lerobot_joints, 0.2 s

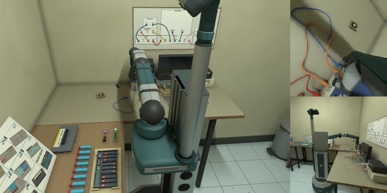R joints 87 67 35 73 -85, 63 -686 911, -60 -5 -80, 80 -8 -59, 0, tips 18 35 107, 20 55 107, 7 46 62. Torso joints 606. Base. Camera 189 765 1633, -11 -85 -51, -99 11 2
{"j1.pos": 87.1, "j2.pos": 67.3, "j3.pos": 34.9, "j4.pos": 72.6, "j5.pos": -85.4, "grip.pos": 0, "thumb_x.pos": 17.6, "thumb_y.pos": 35.0, "thumb_z.pos": 106.6, "index_x.pos": 20.1, "index_y.pos": 55.0, "index_z.pos": 107.4, "middle_x.pos": 6.5, "middle_y.pos": 45.5, "middle_z.pos": 62.1, "t1.pos": 606.1, "forward.pos": 0.0, "left.pos": 0.0, "turn_left.pos": 0.0}

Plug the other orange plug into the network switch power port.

{"j1.pos": 87.1, "j2.pos": 68.4, "j3.pos": 32.8, "j4.pos": 73.7, "j5.pos": -85.3, "grip.pos": 0, "thumb_x.pos": 18.3, "thumb_y.pos": 41.2, "thumb_z.pos": 104.2, "index_x.pos": 20.7, "index_y.pos": 47.4, "index_z.pos": 102.4, "middle_x.pos": 6.5, "middle_y.pos": 45.3, "middle_z.pos": 62.9, "t1.pos": 606.1, "forward.pos": 0.1, "left.pos": 0.0, "turn_left.pos": 0.0}
